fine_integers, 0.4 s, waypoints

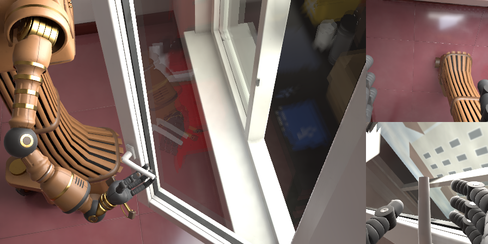R 334 -673 1107, 78 11 62, 50 48 -72, 59, tips 0 -40 145, 23 38 147, 0 37 147, -23 36 147. L 436 370 1225, 0 0 -100, 0 -100 0, 126, tips 0 76 145, 23 -74 147, 0 -74 147, -23 -74 147. Camera 371 -1436 2415, 8 58 -81, 98 -17 -3
33383,-67276,110695,-5707,7533,-9397,5937,0,-3970,14462,2303,3837,14669,0,3737,14651,-2303,3609,14686,43556,37033,122481,31415,-6,-5,12610,0,7575,14485,2303,-7410,14652,0,-7410,14652,-2303,-7410,14652

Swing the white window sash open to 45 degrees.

30207,-70416,106426,-5654,7650,-9445,6022,0,-3983,14482,2303,3812,14662,0,3748,14689,-2303,3735,14692,43543,37002,122498,31417,-10,-4,12610,0,7576,14485,2303,-7410,14652,0,-7410,14652,-2303,-7410,14652
